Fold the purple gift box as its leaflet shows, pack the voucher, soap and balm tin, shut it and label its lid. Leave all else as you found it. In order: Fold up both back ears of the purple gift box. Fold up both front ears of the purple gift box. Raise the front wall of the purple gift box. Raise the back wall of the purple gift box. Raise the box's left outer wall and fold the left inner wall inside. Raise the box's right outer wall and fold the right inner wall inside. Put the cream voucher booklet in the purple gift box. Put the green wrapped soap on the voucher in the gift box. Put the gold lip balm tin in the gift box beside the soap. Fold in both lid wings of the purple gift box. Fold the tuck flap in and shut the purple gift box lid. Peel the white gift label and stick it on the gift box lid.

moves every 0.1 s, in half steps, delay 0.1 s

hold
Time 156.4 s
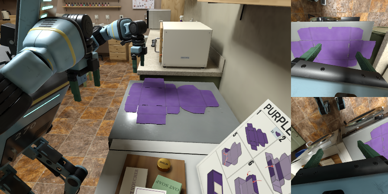C529 R447574392500600500531501595110e428542320 L489589492500600499531501595110e426549534

Re506510502
Re515524504
Re521534509
hold
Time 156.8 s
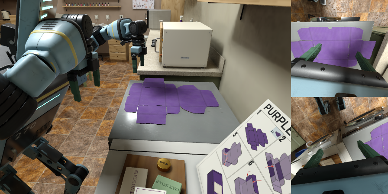C529 R447574392500600500531500595110e430546321 L489588492500600499531501595110e426549534

hold
hold
hold
B500503501
B499507502
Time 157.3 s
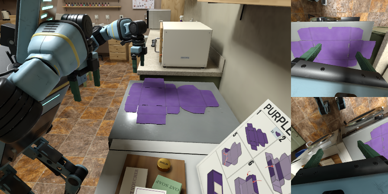C529 R447574392500600500531500595110e431547322 L489589492500600499531501595110e426549534

B498512503
R500500503 B498516504
B497519505
B497522505
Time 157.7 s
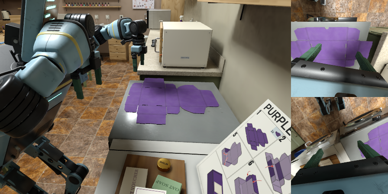C529 R448574399500600500530500595110e433547329 L489588499500600499530501595110e426549541

B496525506
B496529507
B495531508
B495534509
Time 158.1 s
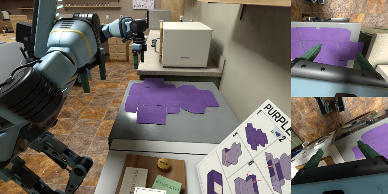C529 R450574412500600500529500596110e437547343 L489588512500600499528501596110e425549555

B495535509
B495537509
B494538510
B494538510
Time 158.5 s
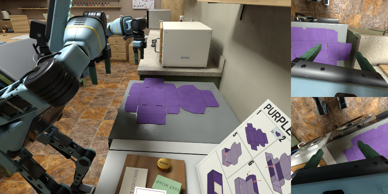C529 R453574430500600500526500597110e441547361 L489589532500600499526501597110e423549572

B494538510
B495538510
B495537509
B495535509
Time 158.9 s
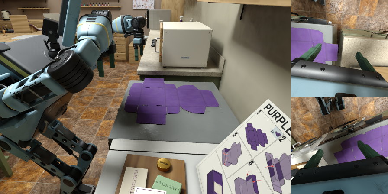C529 R455574449500600500523500597110e445547380 L488589552500600499523501597110e421549591

B495533509
B495532508
B496529507
B496526507
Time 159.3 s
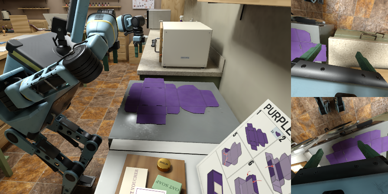C529 R456574466500600500520500598110e448547396 L486589570500600499520501598110e419549606

B497523506
B497520505
B498516504
B498512503
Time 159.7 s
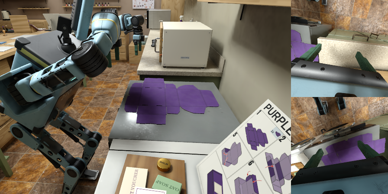C529 R457574477500600500519501598110e450547406 L485589582500600499519501598110e417549616

B499508502
hold
hold
hold
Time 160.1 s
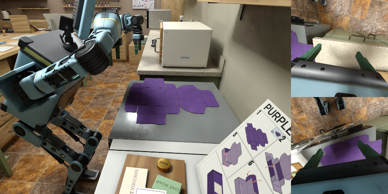C529 R457574481500600499518501598110e450547408 L485589585500600499518501598110e417549618

hold
hold
R515518487500500500460e495496481 L508484499487498495460
R531536471501500498460e494502462 L516470495473494489460
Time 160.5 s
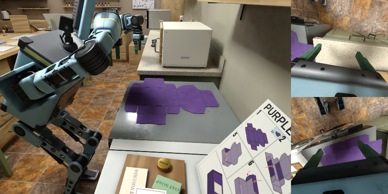C529 R457574480500600500518500598110e450547408 L485589585500600499518501598110e417549618

R541546461503500500460e497514455 L517468491468492485460
R546548457503498500460e494512452 L515478484468492485460
R551546454501498498460e494516455 L512490479468492485460
R554544451501500498460e497528455 L508498473467492487460
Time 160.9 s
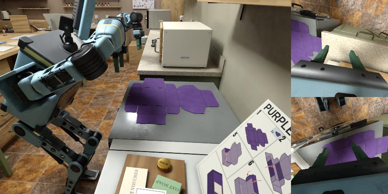C529 R467585471500600501518499598058e449550396 L489582582511596475514523596051e416560622

R556540447501500498460e499532459 L505510461467492487460
R559534444501498498463 L502520446469492488470
R559530444501498498500 L501530427472492491500
R557526446501498498500 L504534417476492492500
